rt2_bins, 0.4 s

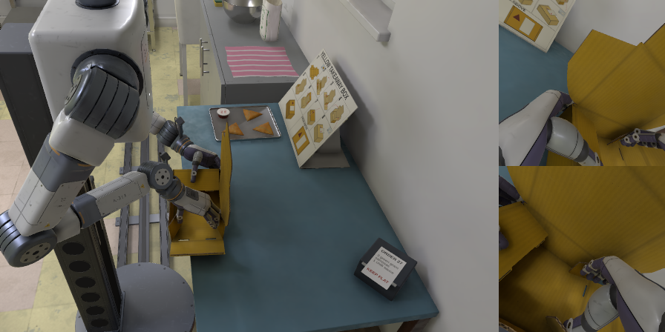R 235 -57 854, 0 0 -100, 100 -3 0, 82, tips 15 -2 124, 21 96 126, 4 95 125, -13 96 122, -27 95 107. L 286 99 863, 9 -96 -27, -99 -13 11, 96, tips 16 10 122, 21 -98 126, 4 -107 125, -13 -107 121, -29 -105 102. Base. Camera 196 -828 1761, 17 73 -67, 99 -15 8

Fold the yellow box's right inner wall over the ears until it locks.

0 127 130 128 128 128 128 0 129 122 127 128 132 128 128 134 128 128 132 128 127 131 127 128 128 128 128 128 128 6 128 128 128 128 128 128 128 128 128 128 128 128 128 128 128 128 128 128
